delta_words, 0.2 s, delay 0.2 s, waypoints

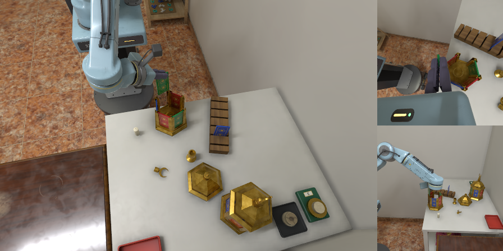R -56 494 447, 67 55 49, 60 0 -80, 2. Camera 707, 4 88 48, 100 -5 0

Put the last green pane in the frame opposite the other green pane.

R left 4 down 7 near 5 close 2
